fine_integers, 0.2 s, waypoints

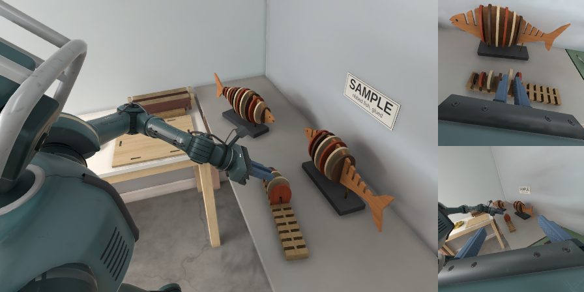R 333 -407 316, 53 84 -8, 84 -53 -2, 110. L 527 141 122, 79 -26 -55, -31 -95 0, 13. Base. Camera 204 -372 681, 27 75 -60, 91 -40 -8
33306,-40730,31572,-16931,-9121,-15392,11000,52660,14115,12197,26044,-4156,14061,1314,0,0,0

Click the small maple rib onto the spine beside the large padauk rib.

33315,-40719,31569,-16932,-9121,-15391,11000,53166,14041,10398,26021,-4166,14029,1314,4,10,0
